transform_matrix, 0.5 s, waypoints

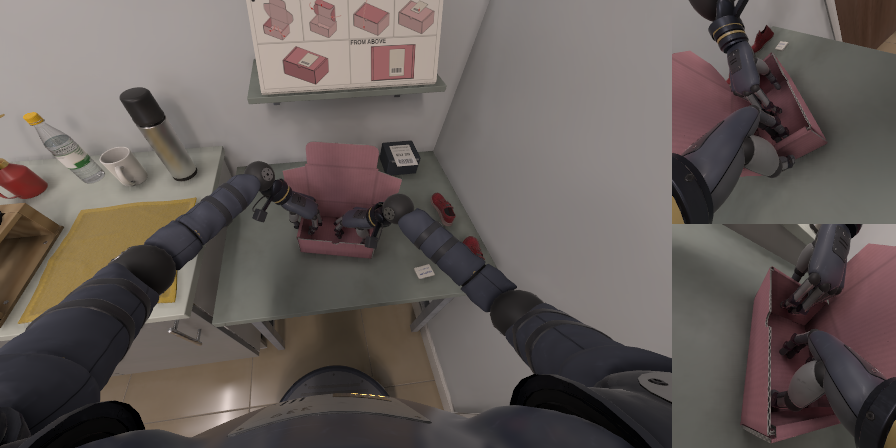R 537 -75 17, 1 1 -100, 55 84 1, 60, tips 13 10 123, 24 84 125, 7 86 125, -10 41 65, -21 39 58. L 563 62 43, 1 3 -100, 12 99 3, 15, tips 13 -29 125, 23 -58 124, 6 -59 123, -10 -44 56, -21 -41 54. Base. Head -3 54. Camera 118 -6 671, 59 -3 -81, -5 -100 0
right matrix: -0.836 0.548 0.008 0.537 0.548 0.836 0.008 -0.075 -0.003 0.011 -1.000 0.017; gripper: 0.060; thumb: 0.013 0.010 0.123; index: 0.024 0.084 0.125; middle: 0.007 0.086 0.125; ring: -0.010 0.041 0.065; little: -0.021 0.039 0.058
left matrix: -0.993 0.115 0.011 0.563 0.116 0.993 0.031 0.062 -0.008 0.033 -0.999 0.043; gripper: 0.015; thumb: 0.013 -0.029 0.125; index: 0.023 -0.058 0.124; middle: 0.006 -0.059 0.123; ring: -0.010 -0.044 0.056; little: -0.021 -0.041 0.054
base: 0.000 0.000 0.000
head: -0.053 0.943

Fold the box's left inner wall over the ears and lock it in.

right matrix: -0.837 0.547 -0.001 0.534 0.547 0.837 -0.001 -0.079 0.000 -0.001 -1.000 -0.003; gripper: 0.062; thumb: 0.015 0.008 0.124; index: 0.023 0.085 0.125; middle: 0.006 0.085 0.125; ring: -0.010 0.041 0.064
left matrix: -0.995 0.094 -0.031 0.562 0.098 0.980 -0.176 0.070 0.014 -0.178 -0.984 0.042; gripper: 0.000; thumb: 0.020 -0.068 0.107; index: 0.021 -0.044 0.119; middle: 0.005 -0.047 0.118; ring: -0.010 -0.043 0.056; little: -0.022 -0.041 0.051
base: 0.000 0.000 0.001
head: -0.054 0.943
